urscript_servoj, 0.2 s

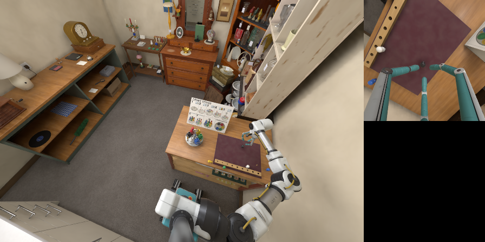R joints 75 43 -80 74 79 -87 21, 671 -356 937, -1 0 -100, 99 16 -1, 34, tips 0 -24 200, 21 12 199, -21 12 200. Torso joints 444. Base. Camera 47 16 1957, 51 21 -84, 37 -93 -1
servoj([1.3059, 0.7592, -1.3881, 1.2935, 1.3850, -1.5154, 0.3606])
rq_move(205)
set_thumb([0.000, -0.024, 0.200])
set_index([0.021, 0.012, 0.199])
set_middle([-0.021, 0.012, 0.200])
set_torso([0.444])
set_base([0.000, 0.000, 0.0000])

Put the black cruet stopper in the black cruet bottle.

servoj([1.2436, 0.7389, -1.4247, 1.2222, 1.3600, -1.4170, 0.3040])
set_middle([-0.020, 0.012, 0.200])
set_base([0.000, 0.000, -0.0001])
